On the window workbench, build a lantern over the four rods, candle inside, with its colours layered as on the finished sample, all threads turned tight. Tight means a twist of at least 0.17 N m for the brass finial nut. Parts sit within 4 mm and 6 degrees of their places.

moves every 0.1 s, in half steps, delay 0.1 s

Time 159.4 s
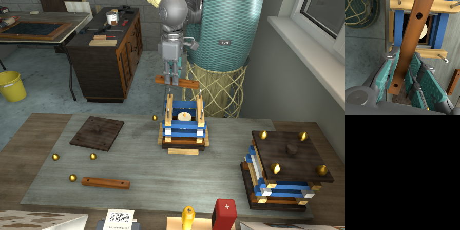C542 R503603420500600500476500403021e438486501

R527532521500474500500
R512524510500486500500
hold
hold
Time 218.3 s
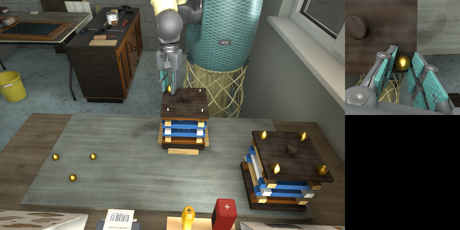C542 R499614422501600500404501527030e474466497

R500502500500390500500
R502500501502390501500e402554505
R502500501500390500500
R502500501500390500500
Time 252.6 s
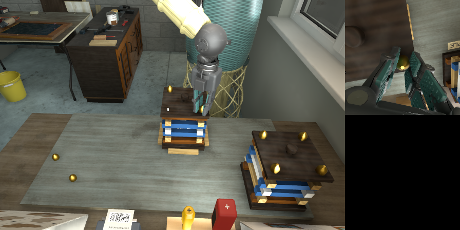C542 R527613391500600500585500448021e450502465

R496502500
R497502501
R499498502
R502496501
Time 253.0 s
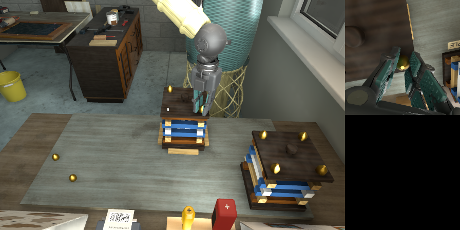C542 R527613391500600500585500448021e450502465

R503496502
R503498502
R502502501
hold
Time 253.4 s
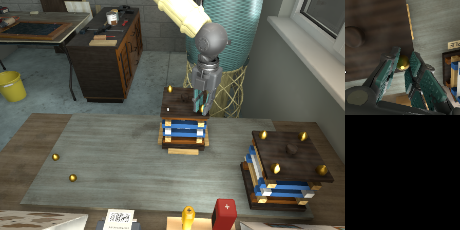C542 R527613391500600500585500447021e450501466

R502504501
hold
R502504501
hold
R500502500
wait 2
R497502501
hold
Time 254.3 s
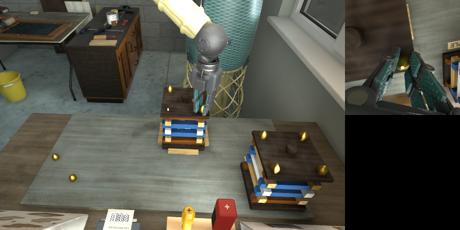C542 R527613391500600500585500448021e450502465

hold
R498504503
R495504504
R495502504
R494502506
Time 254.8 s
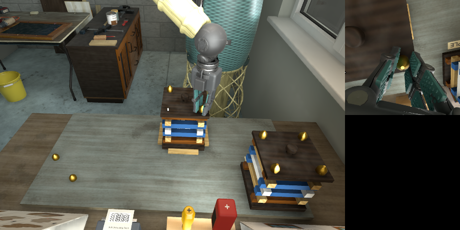C542 R527613391500600499585499448021e450502466

R495502504
R498504503
R502504501
R503504499
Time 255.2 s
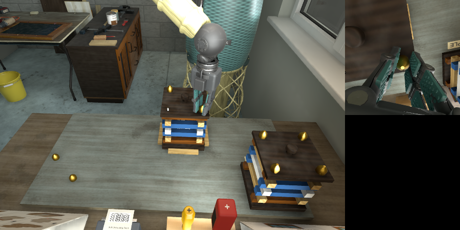C542 R527613391501600499585499448021e450502466

R504502498
hold
hold
R501502498
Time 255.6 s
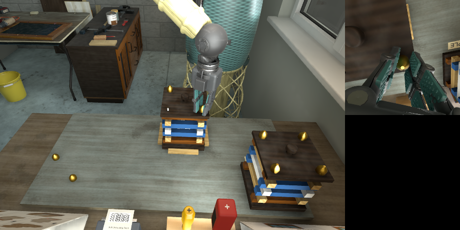C542 R527613391500600500585500447021e451501465

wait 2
R500502500
R502502501
R502502504
hold
R501502506
R505502508
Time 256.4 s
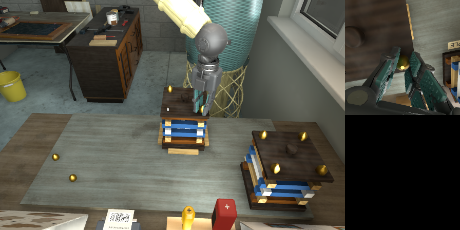C542 R527613391500600500585500447021e451501465

hold
hold
R504502505
R502502501
R500502500
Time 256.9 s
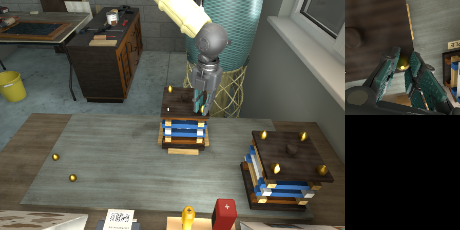C542 R527613391500600499585500447021e451501466

R499502497
hold
R499502497
hold
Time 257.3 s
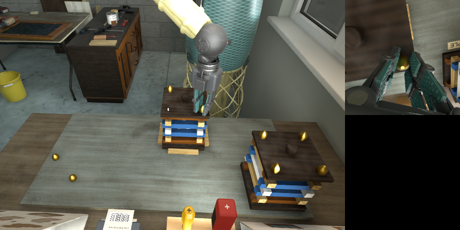C542 R527613391500600500585500447021e451501465

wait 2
R500502500
R503502499
hold
R504502500
R507502500
hold
R508502498
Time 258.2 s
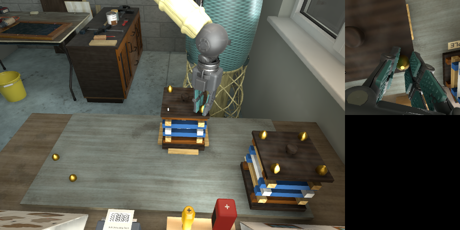C542 R527613391500600500585500447021e451501465

hold
hold
hold
R503500499500500500500
hold
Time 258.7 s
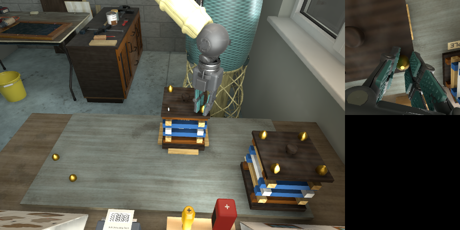C542 R528613391499600500585501447021e452501465

R503500499
hold
R506500499500500500512
hold
hold
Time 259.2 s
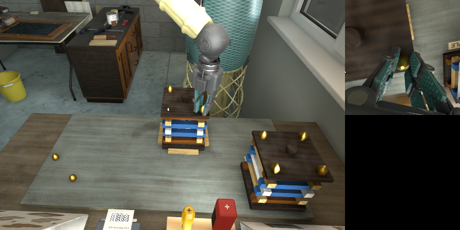C542 R527613391499600500585501447021e452501465

hold
hold
R501502503499500497500
R503504502
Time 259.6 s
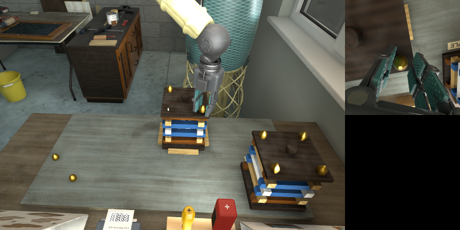C542 R528613391499600500585501447033e452501464

R503502502499498497500
hold
R502500501500500500500
hold
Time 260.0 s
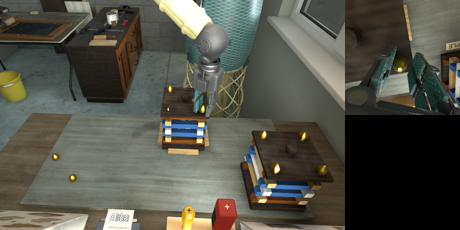C542 R528614391501600500586499448033e451501465

R503500499500506500467
R500500500500526500500
R500500500500550500500
R502500501500572500500e532468506
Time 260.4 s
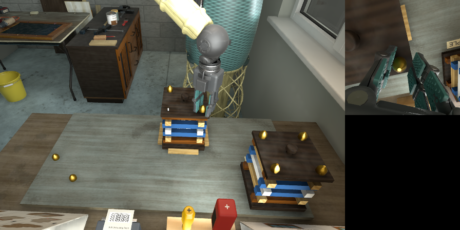C542 R528614391501600500581499441033e452500465

R502500501500588500500
R500498500500596500500
R502498497500598500500e557456510
R504498498502598501500
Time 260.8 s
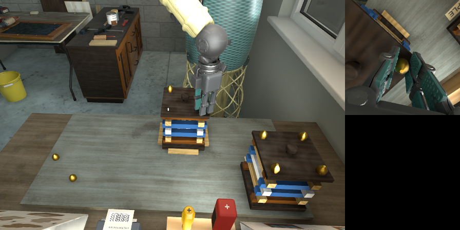C542 R528614391501600500531499405023e461492467

R503498499500598500500
R502498501500596500500
R502498504502596501500e569462510
R502498504502598501500
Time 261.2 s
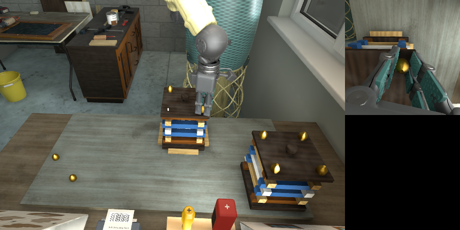C542 R528614390501600500460500409023e475483469

R502498504502598501500
R502498504502598501500
R502498504502594501500
R502496504502578501500e563482509
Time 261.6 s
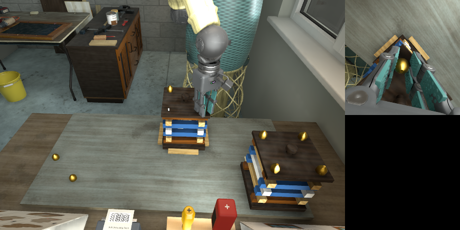C542 R528614390501600499413501451023e492475472

R504496505500558500500
R504496505500530500500
hold
R504496505503500499500
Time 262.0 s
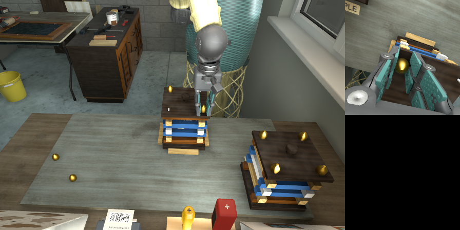C542 R528614390500600499400500502023e502473473

hold
hold
R502498501500500500500
hold
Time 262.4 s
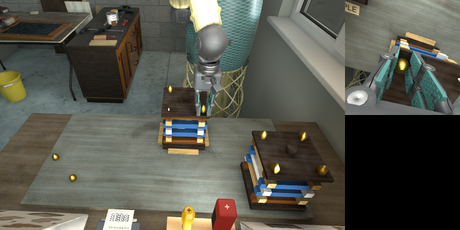C542 R528614390501600499400501503023e502473473

hold
hold
R505498503500474500510
R506496506502448501507
R504498505502422501500
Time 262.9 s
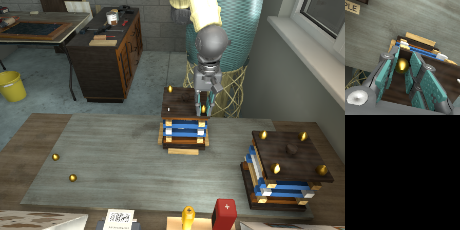C542 R528614390501600499400501496025e501473473

R500500500500402500500
R498502499500394500500
R500500500500392500500e406540488
R502500501500392500500
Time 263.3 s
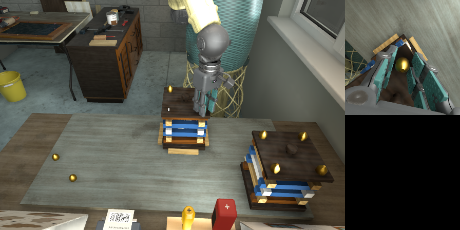C542 R528614391500600500425500434030e485478471

R500500500500392500500
R500502500500394500500
R502502501500394500500
R502500501500392500500e429554489
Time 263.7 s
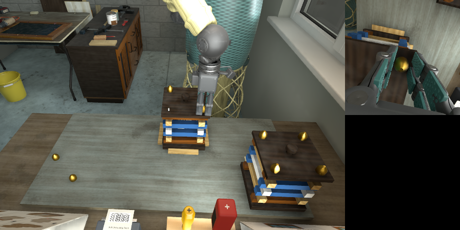C542 R528614391500600500486500401030e467488468

R502500501500392500500
R500500500500392500500
R502500501500392500500
R502500501500392500500e451550491
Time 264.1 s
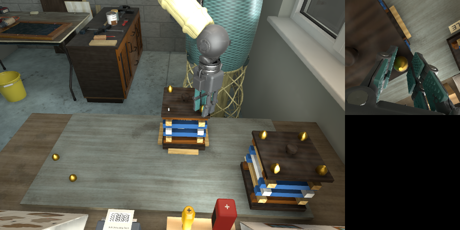C542 R528614391500600500570500428030e454499465

R502500501501392498500
R500502500501394498500
R502500501498396499500e467544493
R503500502498414499500
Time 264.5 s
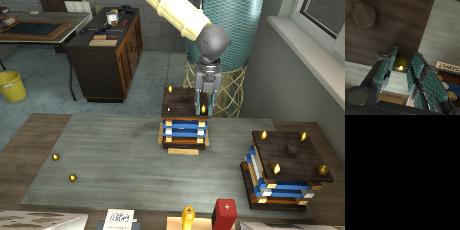C542 R528614391501600500600499501030e445509463

R502500501500442500470
R501500498500490500500
R503500499500536500500
R506500501500572500500e517476503
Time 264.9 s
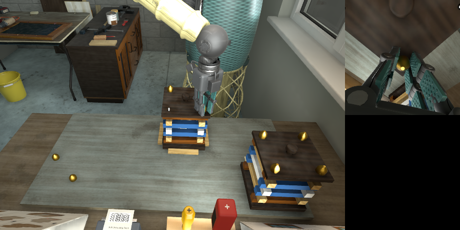C542 R528614391500600500591500541021e442513463

R506500501500592500500
R504500500500600500500
R504500500501604498500e535458508
R506500501501604498500
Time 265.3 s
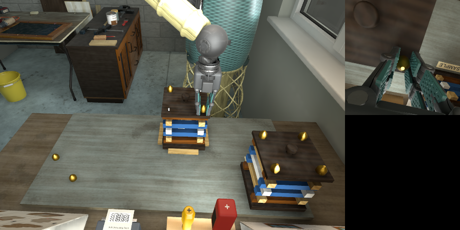C542 R528614391500600500598500481021e447506464

R506500501500604500500e541456509
R507500500500604500500
R506500499500602500500
R506500499500602500500
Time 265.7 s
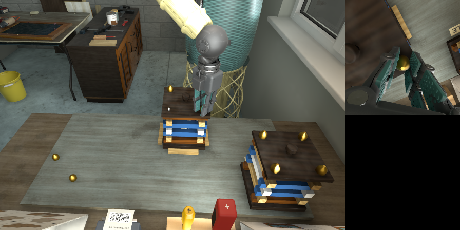C542 R528614391500600500558500419021e455497466

R506498499500604500500e557454510
R506498499500604500500
R504498498500604500500
R504498498500604500500
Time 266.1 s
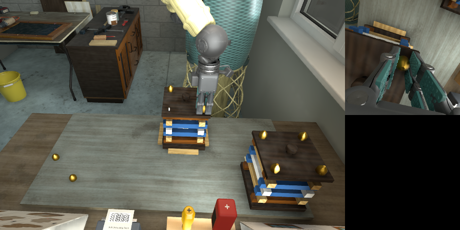C542 R528614391501600500487500401021e467488468

R504498498500604500500
R504498498500604500500e579462509
R504498498500602500500
R505498496500602500500
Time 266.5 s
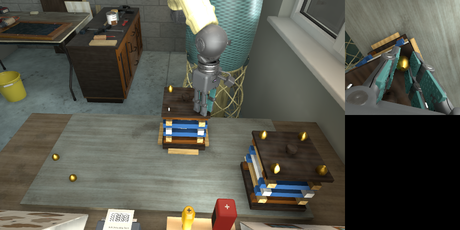C542 R528614391501600500429500429021e483478471

R505498496500604500500
R505498496500604500500
R503498495500600500500
R502498497500586500500e568490508
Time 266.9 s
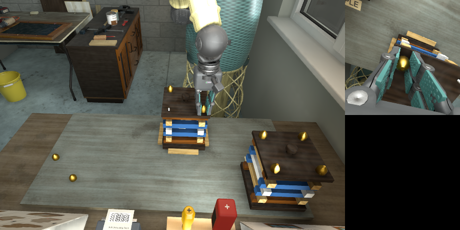C542 R528614391501600500400501506021e502473473

R503498495500564500500
R503498495500536500500
hold
hold
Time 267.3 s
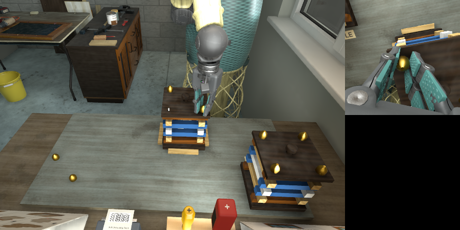C542 R528614391501600500414500550021e513471474

R501500498500500500500
hold
hold
R503500499
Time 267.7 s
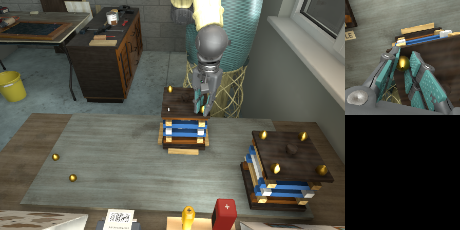C542 R528614391501600500414500550021e513471474

R502500501500500500500
hold
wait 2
R501500498500498500510
R503498499500482500500
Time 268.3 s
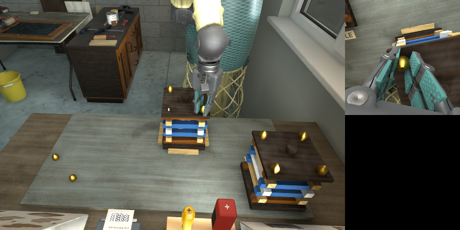C542 R528614391501600500413500550021e513471474

R502498497500460500500
R501498498498432499500
R500500500500410500500
R500498500500400500500
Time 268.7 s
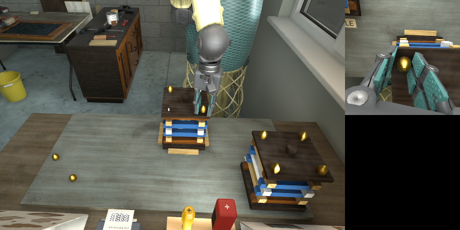C542 R529614391501600500405500530031e505472473

R501500498500400500500
R500500500500402500500e412530490
R500500500498402499500
R502500501498400499500
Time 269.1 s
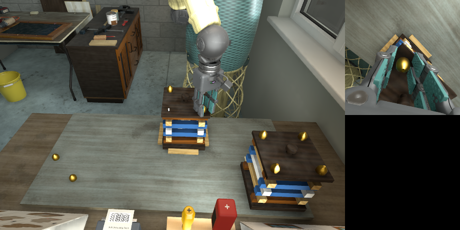C542 R529614391500600500414500449031e487477471

R502500501500400500500
R502500501500400500500
R502500501500400500500e428546488
R500502500500400500500
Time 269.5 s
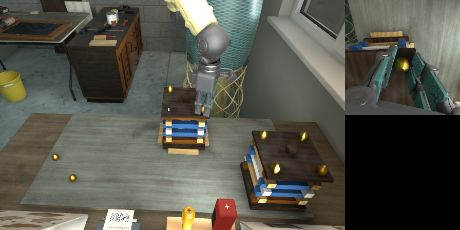C542 R529614391501600500472500404031e471485469

R500502500498402499500
R502500501498400499500
R502500501500400500500e447548490
R502500501500400500500
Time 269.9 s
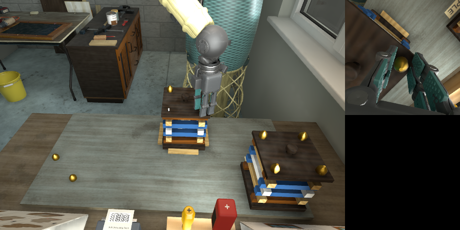C542 R528614391501600500536499407031e457495466

R500502500500400500500
R502500501500400500500e460544492
R502498501500400500500
R500500500498400499500e465544492
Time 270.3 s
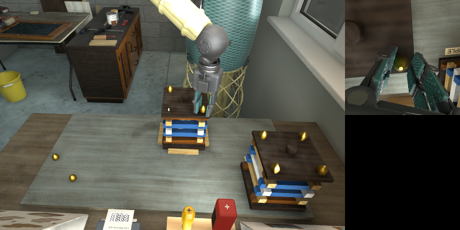C542 R528614391501600500594500466031e448505464

R500502500498404499500
R502502501500420500500
R502500501500442500469e487524494
R503498499500488500500
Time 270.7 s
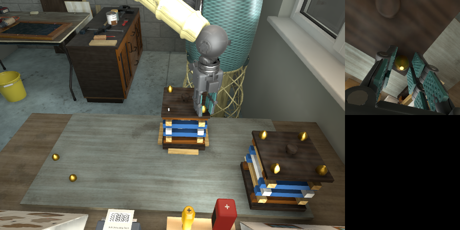C542 R528614391501600500594499534031e442513462

R500500500500536500500
R504500500500574500500e518474504
R506498501500596500500
R504498500500606500500
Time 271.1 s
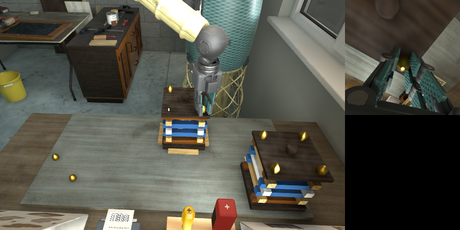C542 R528614391501600500599499517021e443512463

R504498500500608500500e535456508
R506498501500608500500
R506498499500608500500
R506498499500608500500e550452508
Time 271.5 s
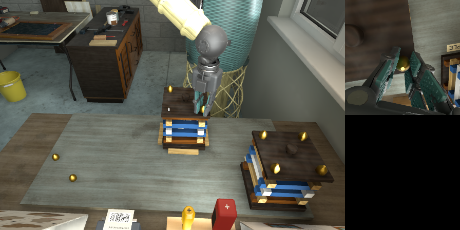C542 R528614391501600499582499443021e450503465

R506498499500606500500
R506498499501606498500
R506498499501608498500
R506498499502608501500e569452510
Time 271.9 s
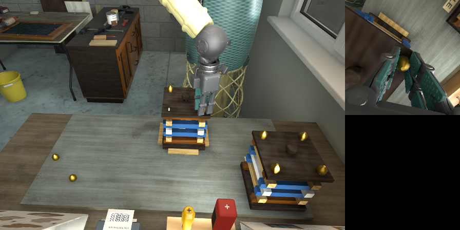C542 R528614391501600499517499402021e461492467

R504498498502606501500
R504498498502606501500
R504498498500608500500
R505498496500608500500
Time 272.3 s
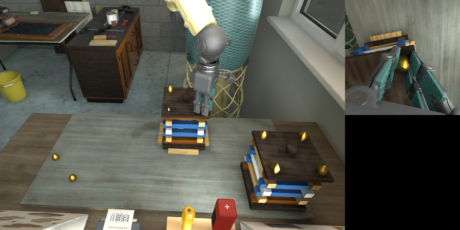C542 R528614391501600500442500418021e476482470

R505498496500608500500e584466510
R505498496500608500500
R504498498500606500500
R504496498500606500500
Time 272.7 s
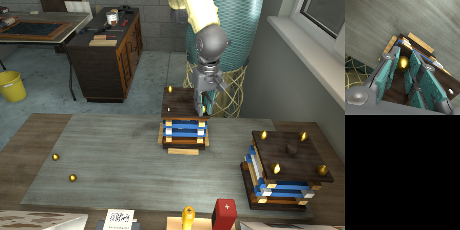C542 R528614391501600500401501484021e494475472

R505496496500604500500
R504496498500588500500
R502496497500566500500
R502496497500536500500
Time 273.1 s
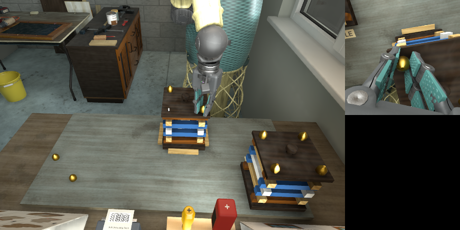C542 R528615391501600500415501553021e513471474

hold
hold
R500500500500500500500
hold
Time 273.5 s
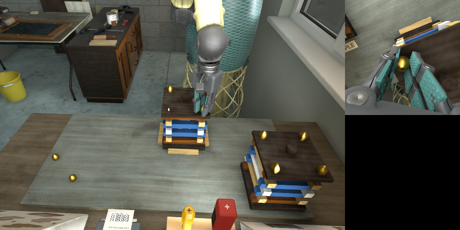C542 R528615391501600500424500566021e517471474

hold
hold
R504498498500478500510
R504496498500452500509
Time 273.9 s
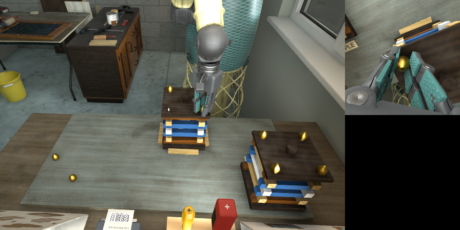C542 R528615391501600500423500564021e517471474

R504496498500426500500
R501500498500406500500
R500502500500396500500
R500500500498396499500
